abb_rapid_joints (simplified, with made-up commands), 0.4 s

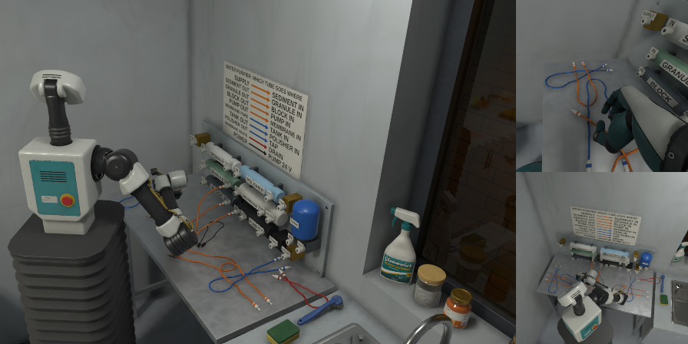R joints -15 38 133 36 -65 41, 383 -246 936, 5 41 -91, 99 -11 0, 6, tips 17 32 106, 18 62 108, 6 43 75, -10 40 66, -21 39 59. Torso joints 397. Base. Camera -1397 -626 1970, 90 -1 -44, 1 -100 5
MoveAbsJ [-15.1,37.7,133.4,35.6,-65.5,41.0], v10, fine, tool0;
g_MoveTo 5.6;
Set_thumb [17.4,31.9,106.1];
Set_index [17.9,61.7,107.8];
Set_middle [6.4,43.2,74.6];
Set_ring [-9.8,40.3,65.7];
Set_little [-21.4,38.8,59.4];
Set_torso [396.9];
Set_base [0.0,0.0,0.0];

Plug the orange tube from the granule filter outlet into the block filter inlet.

MoveAbsJ [-15.6,36.7,132.8,34.9,-64.9,41.2], v20, fine, tool0;
g_MoveTo 5.8;
Set_thumb [17.6,31.5,106.4];
Set_index [18.0,61.9,107.9];
Set_middle [6.4,43.3,74.8];
Set_ring [-9.9,40.3,65.6];
Set_little [-20.9,38.8,58.6];
Set_base [0.0,0.2,0.0];
